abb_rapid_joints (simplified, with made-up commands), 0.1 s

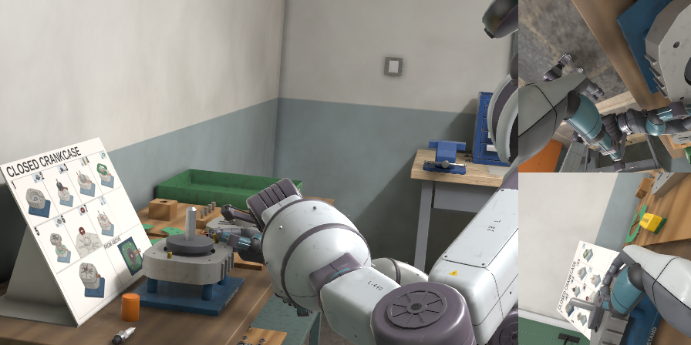R joints 27 11 -26 118 -43 -25 152, 698 2 962, 65 73 22, 76 -65 -10, 0, tips 26 45 134, 28 68 135, 9 56 78. L joints 64 56 -49 126 96 -68 147, 517 40 935, -5 -99 -16, 17 -17 97, 119, tips 21 14 152, 30 -130 154, 6 -130 154. Torso joints 439. Base. Camera 272 1553 1380, 21 -96 -17, -97 -23 7
T_ROB_R: MoveAbsJ [27.1,11.5,-26.4,118.0,-43.0,-25.0,151.6], v10, fine, tool0;
T_ROB_R: g_MoveTo 0.0;
T_ROB_R: Set_thumb [25.8,44.8,133.7];
T_ROB_R: Set_index [27.7,68.5,135.0];
T_ROB_R: Set_middle [8.6,56.0,78.4];
T_ROB_L: MoveAbsJ [64.5,55.9,-49.3,126.3,96.1,-68.3,147.4], v10, fine, tool0;
T_ROB_L: g_MoveTo 119.0;
T_ROB_L: Set_thumb [21.4,13.5,151.9];
T_ROB_L: Set_index [29.9,-129.6,153.6];
T_ROB_L: Set_middle [5.8,-130.1,154.5];
Set_torso [438.9];
Set_base [0.0,0.0,0.0];

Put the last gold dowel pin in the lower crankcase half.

T_ROB_R: MoveAbsJ [27.1,11.4,-26.4,118.0,-43.1,-24.8,151.7], v10, fine, tool0;
T_ROB_R: g_MoveTo 1.5;
T_ROB_R: Set_thumb [25.8,40.2,133.7];
T_ROB_R: Set_index [27.8,72.5,135.0];
T_ROB_R: Set_middle [8.6,55.5,79.4];
T_ROB_L: Set_thumb [21.3,13.5,151.9];
T_ROB_L: Set_index [29.9,-129.5,153.6];
T_ROB_L: Set_middle [5.8,-130.0,154.5];
Set_base [0.1,0.0,0.0];
